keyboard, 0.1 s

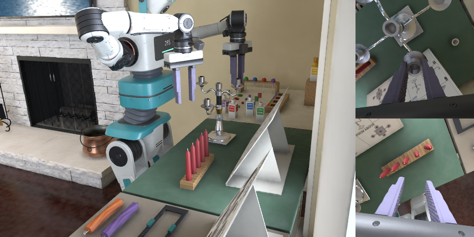R 10 346 1170, 0 100 0, -88 0 -48, 44. L 239 358 1447, 0 100 0, 81 0 59, 28. Base. Camera 1426, -2 34 94, 100 5 0

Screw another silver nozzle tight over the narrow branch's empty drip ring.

L> d1 e3 z13
